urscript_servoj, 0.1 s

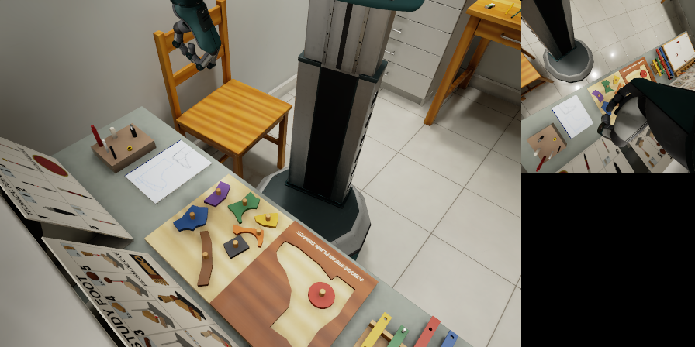R joints 21 30 118 32 -115, 441 -182 406, 5 -60 -80, -6 80 -60, 1, tips 18 35 107, 19 59 108, 6 43 74. Torso joints 901. Base. Camera 957 277 814, -58 -32 -75, -48 88 0
servoj([0.3583, 0.5155, 2.0669, 0.5554, -2.0051])
rq_move(253)
set_thumb([0.018, 0.035, 0.107])
set_index([0.019, 0.059, 0.108])
set_middle([0.006, 0.043, 0.074])
set_torso([0.901])
set_base([0.000, 0.000, 0.0000])

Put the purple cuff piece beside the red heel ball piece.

servoj([0.3597, 0.5136, 2.0695, 0.5539, -2.0067])
set_thumb([0.018, 0.036, 0.107])
set_middle([0.006, 0.044, 0.075])
set_base([0.005, 0.000, 0.0770])
